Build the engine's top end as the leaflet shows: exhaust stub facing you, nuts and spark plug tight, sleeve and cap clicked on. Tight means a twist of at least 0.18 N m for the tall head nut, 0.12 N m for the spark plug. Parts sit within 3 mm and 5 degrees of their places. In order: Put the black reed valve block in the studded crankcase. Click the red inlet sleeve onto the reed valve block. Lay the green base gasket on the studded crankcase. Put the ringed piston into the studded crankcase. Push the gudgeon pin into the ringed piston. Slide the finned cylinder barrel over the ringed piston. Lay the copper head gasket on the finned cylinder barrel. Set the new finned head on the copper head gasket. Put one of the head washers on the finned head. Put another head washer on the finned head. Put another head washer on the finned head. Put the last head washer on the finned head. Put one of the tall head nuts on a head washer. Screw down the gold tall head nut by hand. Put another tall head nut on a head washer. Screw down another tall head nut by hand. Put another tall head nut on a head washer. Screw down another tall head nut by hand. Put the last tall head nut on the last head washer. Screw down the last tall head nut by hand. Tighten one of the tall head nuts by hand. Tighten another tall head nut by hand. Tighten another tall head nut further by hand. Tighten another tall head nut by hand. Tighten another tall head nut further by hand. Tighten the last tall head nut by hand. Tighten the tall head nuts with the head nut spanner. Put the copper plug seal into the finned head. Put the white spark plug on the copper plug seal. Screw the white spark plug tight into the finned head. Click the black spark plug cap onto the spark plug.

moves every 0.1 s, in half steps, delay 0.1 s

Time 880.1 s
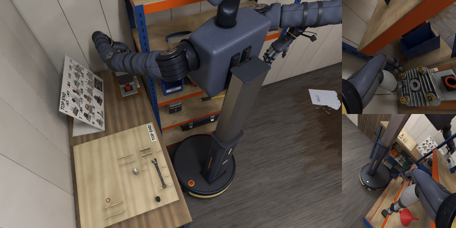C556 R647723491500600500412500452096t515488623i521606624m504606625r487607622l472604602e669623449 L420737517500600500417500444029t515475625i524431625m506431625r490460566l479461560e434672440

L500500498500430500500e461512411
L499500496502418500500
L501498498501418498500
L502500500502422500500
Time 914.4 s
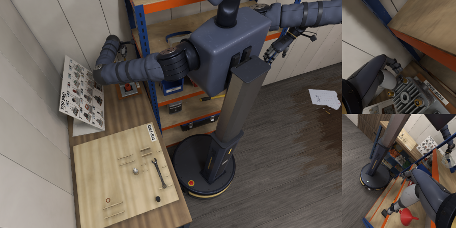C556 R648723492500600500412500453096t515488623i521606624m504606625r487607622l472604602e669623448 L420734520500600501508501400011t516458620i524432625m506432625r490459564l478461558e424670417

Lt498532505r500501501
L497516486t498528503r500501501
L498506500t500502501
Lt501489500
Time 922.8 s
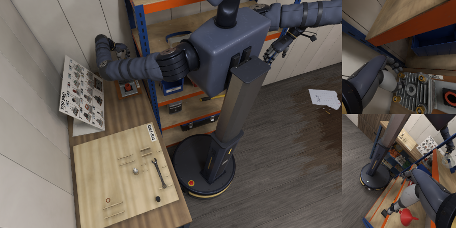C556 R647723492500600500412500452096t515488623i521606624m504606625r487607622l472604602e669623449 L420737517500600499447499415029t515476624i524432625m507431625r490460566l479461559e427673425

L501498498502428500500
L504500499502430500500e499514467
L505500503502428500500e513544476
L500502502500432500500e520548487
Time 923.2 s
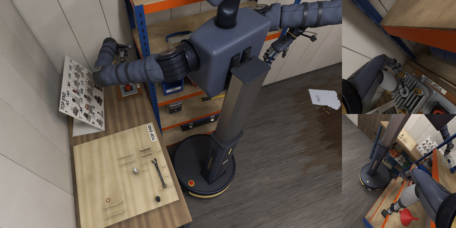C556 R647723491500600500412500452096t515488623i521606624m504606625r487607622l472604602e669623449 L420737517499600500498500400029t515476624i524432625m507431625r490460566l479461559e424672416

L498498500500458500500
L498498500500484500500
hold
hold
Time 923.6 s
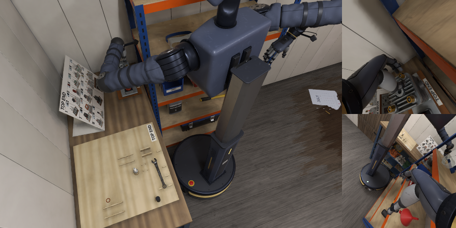C556 R647723491500600500412500452096t515488623i521606624m504606625r487607622l472604602e669623449 L420736517500600500530500405029t515476624i524432625m507431625r490460566l479461559e427678414

hold
L500500502
hold
hold
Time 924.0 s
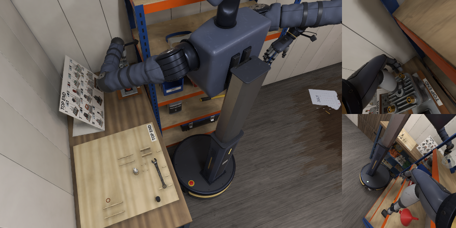C556 R647723491500600500412500452096t515488623i521606624m504606625r487607622l472604602e669623449 L420737517500600500531500405029t515476624i524432625m507431625r490460566l479461559e427678414

L498500500
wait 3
Lt500495500i500505500m500504500
hold
Lt500495500i500505500m500504500
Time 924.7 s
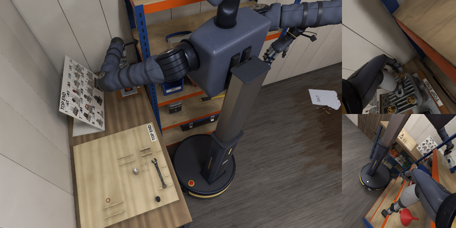C556 R647723491500600500412500452096t515488623i521606624m504606625r487607622l472604602e669623449 L420737517500600500531500405029t515476624i524432625m507432625r490460566l479461559e427678415

Lt500495500i500505500m500504500
Lt500496500i500505500m500504500
Lt500495500i500505500m500505500
Lt500501500i500505500m500505500
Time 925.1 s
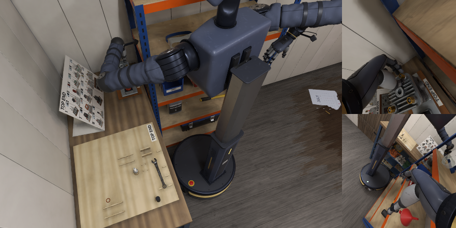C556 R647723491500600500412500452096t515488623i521606624m504606625r487607622l472604602e669623449 L420737517500600500531500405015t515469625i524440625m506438625r490460566l479461559e427678415

Lt500501500i500503500m500505500
Lt500494498i499502499m500501499
Lt501487496i499504498m499502498r500500497l500500498
Lt501489497m500501499
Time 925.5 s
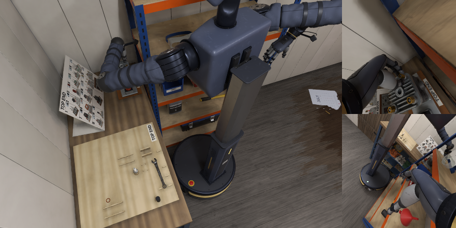C556 R647723491500600500412500452096t515488623i521606624m504606625r487607622l472604602e669623449 L420737517500600500531500405010t515469625i524443626m506443625r490460566l479461559e427678415

Lt501490497r500500497l500500497
Lt501489497i499506498m500501499r500500497
Lt501488497m500502499r500500497l501499498
Lt502486496i498507497m500503499r500500497l501499498
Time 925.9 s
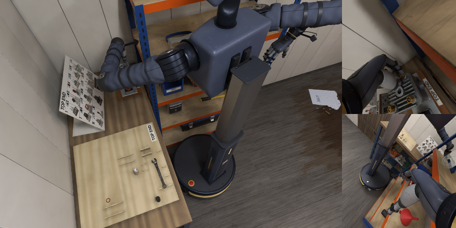C556 R647723491500600500412500452096t515488623i521606624m504606625r487607622l472604602e669623449 L420737517500600499531500405007t515466624i524444625m506445623r490460562l479460556e427678414

Lt502484495i498508497m500503499r500500497l500499498
Lt503482493i498509496l500500498
Lt503482493m499503498r500499497l500500498
Ll500499498
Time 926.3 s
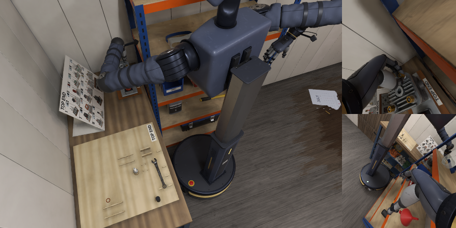C556 R647723491500600500412500452096t515488623i521606624m504606625r487607622l472604602e669623449 L420737517500600499531499405005t515465624i524444625m506446623r490460559l479460553e427678414

Li498510496m500502499
Lr499499499l500499499
L499498504502514500500
L499498504502538500500
L499498504500554500500
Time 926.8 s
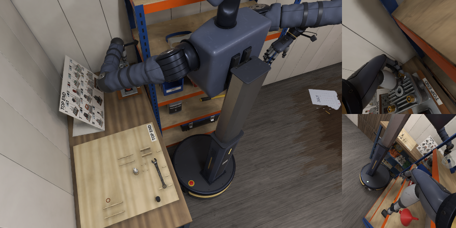C556 R647723491500600500412500452096t515488623i521606624m504606625r487607622l472604602e669623449 L420737517500600500527500404004t515464624i524443625m506448622r490458556l478458551e427678414

L501498504500558500500t502483494i497511496m500499500r500499499
L503498505502546500500i497513495m500500501
L503498503502522500500
hold
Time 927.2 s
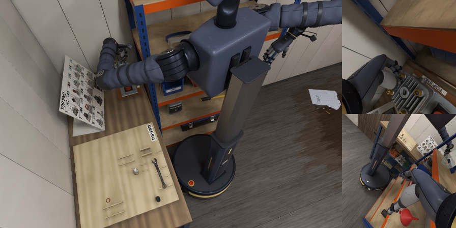C556 R647723491500600500412500452096t515488623i521606624m504606625r487607622l472604602e669623449 L420737517500600500489500401003t514464623i524443625m506448622r490458556l478458551e426676416

hold
L503500503500524500500
L503500503500550500500
L503500503500558500500t503486495i497511496m500499500
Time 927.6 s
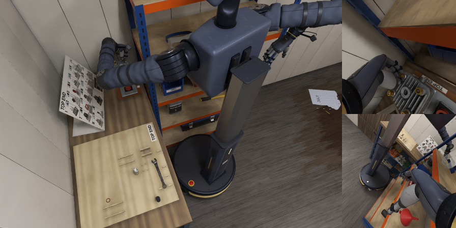C556 R647723491500600500412500452096t515488623i521606624m504606625r487607622l472604602e669623449 L420737517500600500480500402003t514464623i525444625m506448623r490457556l478458551e427676417

L504500501500554500500t503490497i498506499m500500499
L504502501498536500500t503492498i498504499
Lt504489497i498506498m500501500
Lt504487496i498507497m500502500
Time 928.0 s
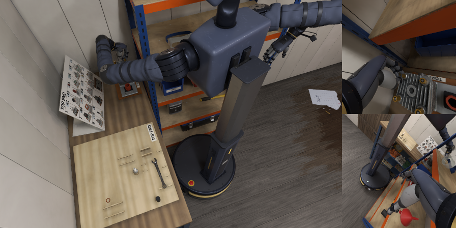C556 R647723491500600500412500452096t515488623i521606624m504606625r487607622l472604602e669623449 L420736518500600501448501414000t513460622i524446625m506447622r490457556l478458551e429676425

L504504499500500500500t505484494i498508497m500503499
Lt505483493i498509496
Lt506482493i498511496m500503499
L504506499498506500500t505484494i498511496
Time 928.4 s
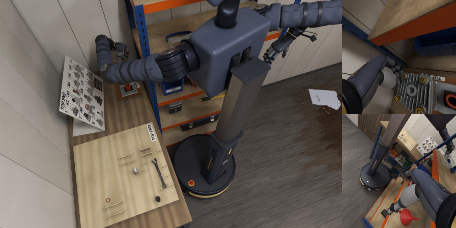C556 R647723491500600500412500452096t515488623i521606624m504606625r487607622l472604602e669623449 L420736518500600501446501416000t512461623i523444625m506449622r490457556l478458551e429676425

L506508499498528500500
L507508494496550499500t503491497i498508497
L508512492496558499500t502496499
L504508489498552499500t500503502i499504499m500500501
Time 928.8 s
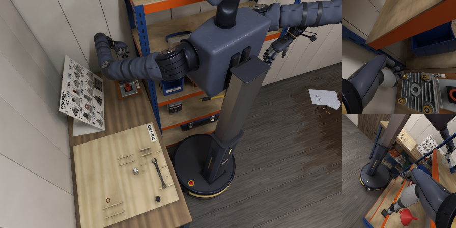C556 R647723492500600500412500453096t515488623i521606624m504606625r487607622l472604602e669623448 L420735519500600501430501428000t516446618i523449624m506450622r490457556l478458551e431675432

R499498496 L497502486500530500500t501507503i500501500m500498501
R497498497 L493502487t500509504i500497501m501497502
L491502488t501510505i500499501r500500501
Lt500512505m501498501r500500502l500501501
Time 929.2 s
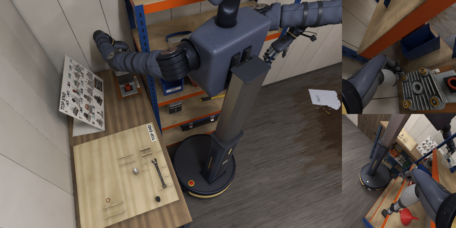C556 R647723492500600500412500453096t515488623i521606624m504606625r487607622l472604602e669623449 L422736519501600501415501447000t515445618i523450624m506449623r490457555l478458551e435673441

L498502500500500500500t500513505i500501500r500501503l500501502
Lr500501503l501501502
Li499500500l501501502
Li499498500r500500502
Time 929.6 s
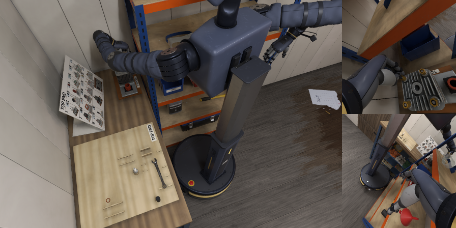C556 R647723492500600500412500452096t515488623i521606624m504606625r487607622l472604602e669623449 L422736519501600502415502448000t515446618i524449625m506448624r490458558l478459553e435673441

Ll500500501
L500500500500500500500
hold
L498500498
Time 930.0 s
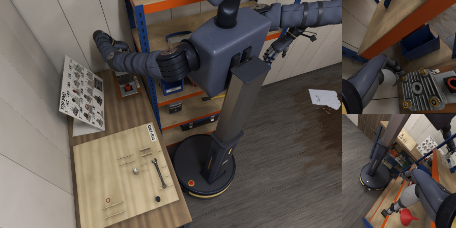C556 R647723492500600500412500452096t515488623i521606624m504606625r487607622l472604602e669623449 L422736519501600502415502448000t516446618i524447625m506448624r490458560l479460554e435673441

L498500498
Lt499512505m500498501r500501500
Lt499517505i500495500m500493501r500501502l500500502
Lt499525506i500489501m501487502r500500502
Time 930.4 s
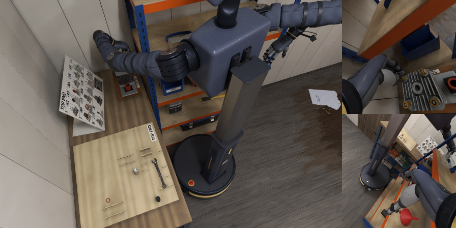C556 R647723492500600500412500452096t515488623i521606624m504606625r487607622l472604602e669623449 L422736519501600502415502448000t516446618i524447625m506448624r490458560l479460555e435673441

Lt499529506i501486501m501484502r500499504
Lt499529506i500489500r500500502l500500502
Lt498529505i499495499r500500502
L483504490t498531505i499498500m500498500r500501501
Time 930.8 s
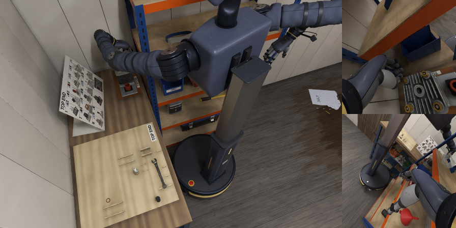C556 R648723492500600500412500453096t515488623i521606624m504606625r487607622l472604602e669623449 L424735520501600502414502448008t517456620i525433626m506433625r490458564l478460557e435673442

R491496498 Lt498533505r500501501l500500501
Lt497536505r500501501
Lt497539505
Lt497542505r500500501l501501501
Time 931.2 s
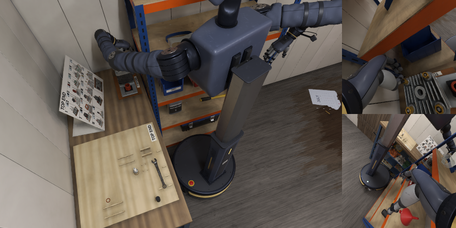C556 R648723492500600500412499453096t515488623i521606624m504606625r487607622l472604602e670623449 L424735520502600503414503449013t517459620i524431626m507431625r490460565l478460559e435673442

Lt497542504
Lt497543503
L471508482t497542502
hold
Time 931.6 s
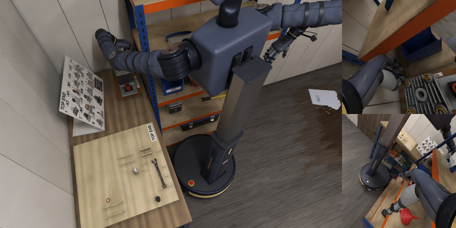C556 R648723492499600500412499453096t515488623i521606624m504606625r487607622l472604602e670623449 L425735521502600503414503449017t517464622i524431626m507431625r490460566l479461560e435673442

Lt497542501
hold
L466510479t498519504i500507500m500506500
R490494494 L462514476495496503500t498508504i500512500m500512500
L460516476t499505504i500506500
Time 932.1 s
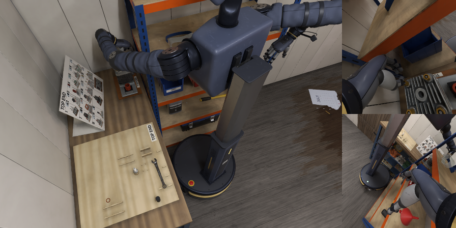C556 R648723492499600500412499452096t515488623i521606624m504606625r487607622l472604602e670624449 L425735520501600502414503448011t516461621i524435626m507434626r490460566l479461560e435673441

L471514482497498503500t499506504i500506499
R495498497 L481510488
Lt499516505m500502499
R498498498 Lt499512504i499505499m500504498r500500498l500500499
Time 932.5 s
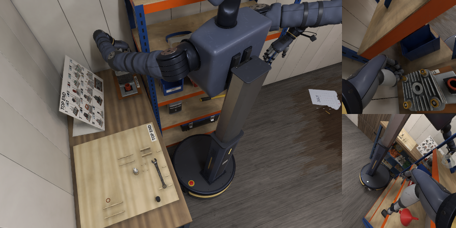C556 R647723492500600500412500452096t515488623i521606624m504606625r487607622l472604602e669623449 L422735519501600501415501447000t517448618i524441626m507442626r490460566l479461560e435672441

Lt499508503i498507498m499506497r500500497l500500497
Lt499507504i498507498m499506498r500500497l501500497
Lt499507503r500500497
Lt499513506i500501500m500499501r500500499
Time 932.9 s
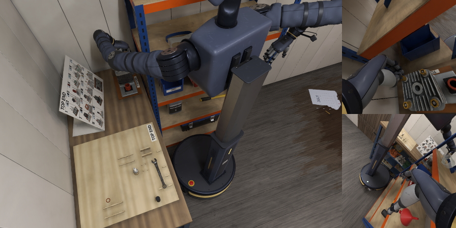C556 R648723492500600500412500452096t515488623i521606624m504606625r487607622l472604602e669623449 L422736519500600501415501447000t516448618i524443625m506444625r490460563l479461557e435672442

Lt499516506r500500502l500500502
Lt499519507i500501500l500500503
Lt498522507l500500502
L486504491t498525508r500500502l500500501
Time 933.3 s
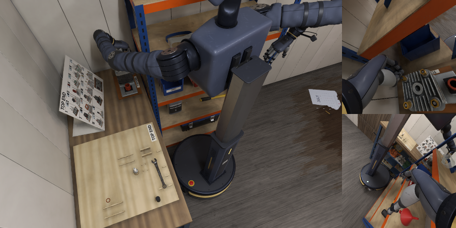C556 R648723492500600500412500452096t515488623i521606624m504606625r487607622l472604602e669623449 L422735519500600501415501447000t517449619i524442626m506443626r490460565l479461559e435672442

L486500491t498528508l500500501
L486496491t498531508
L481492488t498534507
L478488487t497535506
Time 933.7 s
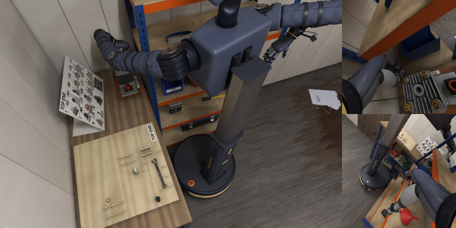C556 R648723492500600500412499453096t515488623i521606624m504606625r487607622l472604602e669623449 L423735520501600501415501448000t517453621i524443626m506443626r490460566l479461560e435673441

L478486485t497536506
L485496487t497526503
L496494501t500490499
L503494505t501480498
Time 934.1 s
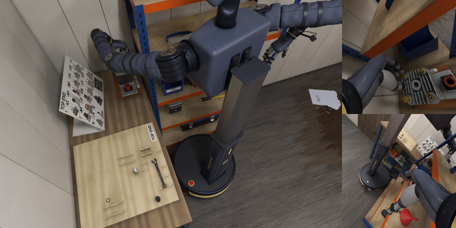C556 R647722491500600500412500452096t515488623i521606624m504606625r487607622l472604602e669623449 L420732517500600501415500447028t514486627i524443626m506443626r490460566l479461560e433672439

Lt501481497
Lt501489498
hold
hold
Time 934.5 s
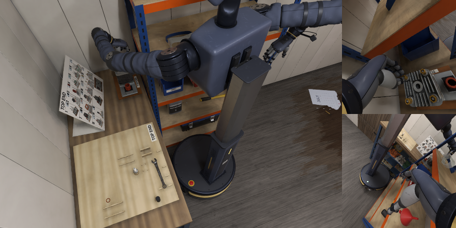C556 R647723492500600500412500452096t515488623i521606624m504606625r487607622l472604602e669623449 L421732518500600500415500447006t515464625i524443626m506443626r490460566l479461560e433671440

hold
L498502500
hold
hold
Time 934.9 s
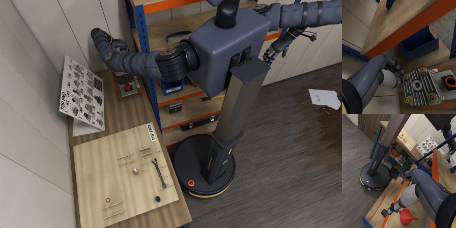C556 R647723492500600500412500452096t515488623i521606624m504606625r487607622l472604602e669623449 L420732518500600500415500447005t515463625i524443626m506443626r490460566l479461560e433671440

hold
hold
L498498499
L498496500
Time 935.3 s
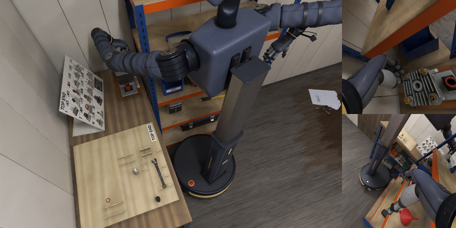C556 R647723491500600500412500452096t515488623i521606624m504606625r487607622l472604602e669623449 L420732518500600500415500447005t515463625i524443626m506443626r490460566l479461560e434671440

L500494500
L502494500
hold
L500498500
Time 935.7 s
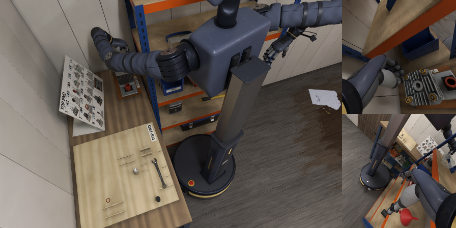C556 R647723492500600500412500452096t515488623i521606624m504606625r487607622l472604602e669623449 L420731518500600500415500447005t515463625i524443626m506443626r490460566l479461560e433671439

hold
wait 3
L502500500
L502500500
L502500500
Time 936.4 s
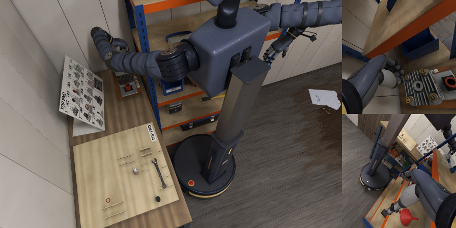C556 R647723492500600500412500452096t515488623i521606624m504606625r487607622l472604602e669623449 L420731518500600500415500447005t515463625i524443626m506443626r490460566l479461560e433671439

hold
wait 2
Lt500508500i500492500m500493500
Lt500512500i500488500m500488500
hold
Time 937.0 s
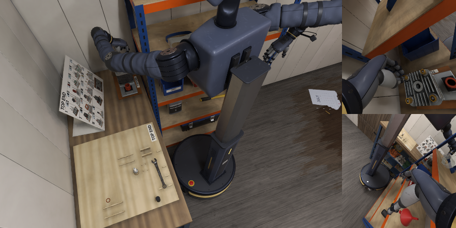C556 R647723492500600500412500452096t515488623i521606624m504606625r487607622l472604602e669623449 L421731518500600500415500447008t515465625i524442626m506441626r490460566l479461560e433671439

hold
hold
hold
hold
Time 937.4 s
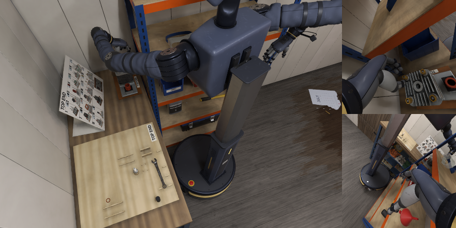C556 R647723492500600500412500452096t515488623i521606624m504606625r487607622l472604602e669623449 L421731518500600500415500447029t515475625i524431626m506431626r490460566l479461560e433671439

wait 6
Le494486499
Le490478500
L498498500e490478500
Le492480500
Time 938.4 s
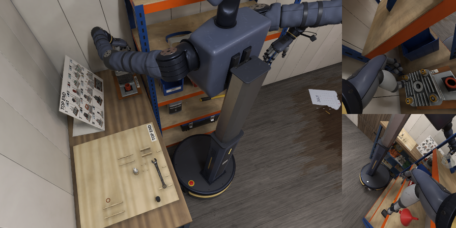C556 R647723492500600500412500452096t515488623i521606624m504606625r487607622l472604602e669623449 L421731518500600500415500447029t515475625i524431626m506431626r490460566l479461560e432669439

hold
hold
L500500500500498500500
L500500500500488500500
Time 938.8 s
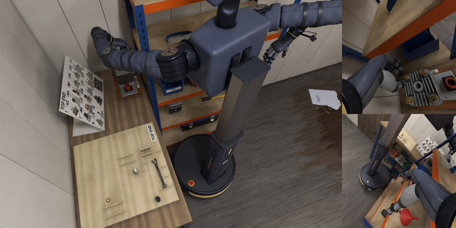C556 R647723492500600500412500452096t515488623i521606624m504606625r487607622l472604602e669623449 L421731518500600500415500447029t515475625i524431626m506431626r490460566l479461560e431666439

L500500498500478500500
L497500497500470500500
L498502499500464500500
L500502498500462500500
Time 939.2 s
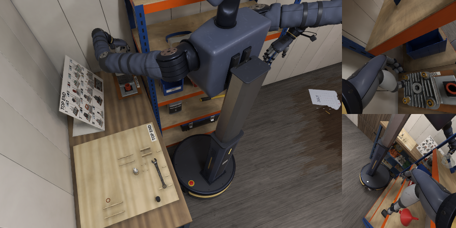C556 R647723492500600500412500452096t515488623i521606624m504606625r487607622l472604602e669623449 L420731518500600500426500432029t515475625i524431626m506431626r490460566l479461560e428667434

L500500498502464500500e482494457
L498500499502464500500
L498500500500462500500
L500502500500462500500
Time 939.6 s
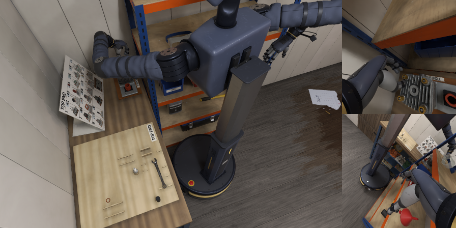C556 R647723492500600500412500452096t515488623i521606624m504606625r487607622l472604602e669623449 L420731517500600500448500415029t515475625i524431626m506431626r490460566l479461560e425666425

L500500498500464500500
L498500499500464500500
L498500500502462500500
L500500500502462500500
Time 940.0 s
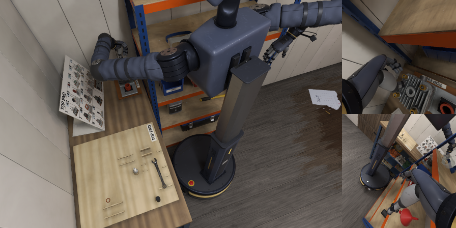C556 R647723492500600500412500452096t515488623i521606624m504606625r487607622l472604602e669623449 L420731517500600500474500404029t515475625i524431626m506431626r490460566l479461560e423665419

L500500498500462500500e491480490
L500502498500462500500
L498500500500462500500
L498502500500464500500
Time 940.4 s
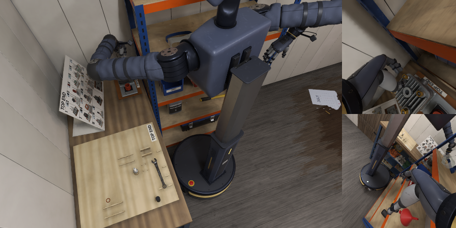C556 R647723492500600500412500452096t515488623i521606624m504606625r487607622l472604602e669623449 L420731517500600500502500400029t515475625i524431626m506431626r490460566l479461560e421661416

L500502498500468500500
L500506498500474500500
L498510500500480500500
L500522500500488500500
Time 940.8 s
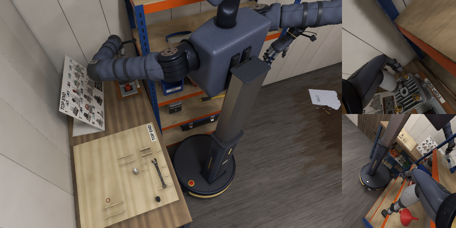C556 R647723492500600500412500452096t515488623i521606624m504606625r487607622l472604602e669623449 L419732517500600500524500403029t515475625i524431626m506431626r490460566l479461560e421662416

L500528500
L500520500
hold
hold
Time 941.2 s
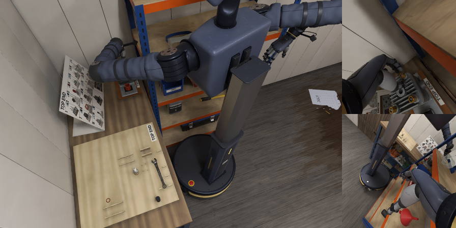C556 R647723492500600500412500452096t515488623i521606624m504606625r487607622l472604602e669623449 L419737517499600500527500404029t515475625i524431626m506431626r490460566l479461560e422664417

hold
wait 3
L502500501500500498500
hold
hold
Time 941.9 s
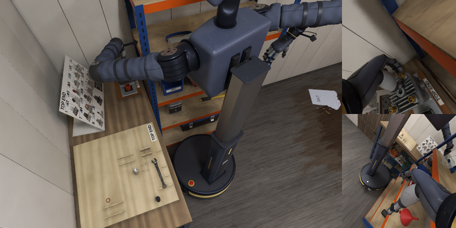C556 R647723492500600500412500452096t515488623i521606624m504606625r487607622l472604602e669623449 L420737517500600500527500404029t515475625i524431626m506431626r490460566l479461560e422664417

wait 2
Lt500494500i500506500m500506500
hold
Lt500494500i500507500m500506500
Lt500495500i500507500m500506500
Lt500495500i500507500m500506500
